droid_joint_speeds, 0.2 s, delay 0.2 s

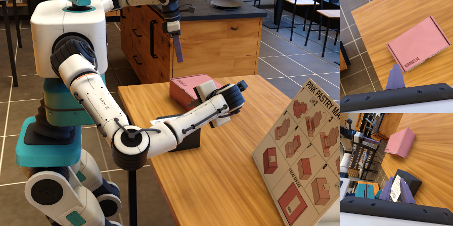R joints 38 55 -34 99 121 -84 4, 406 -155 936, -17 84 -51, 36 -43 -83, 26. L joints 96 65 -84 116 88 -92 41, 451 295 957, 21 0 -98, -17 -99 -4, 0. Torso joints 319. Base. Camera 111 -1368 1511, 16 89 -43, 99 -17 1

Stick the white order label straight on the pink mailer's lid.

[-0.98, 0.77, 0.28, 0.39, 0.74, 0.42, -0.39, 0.80, 0.00, -0.01, 0.00, -0.01, 0.00, 0.00, 0.00, 1.00, 0.000, 0.000, 0.000, 0.00]
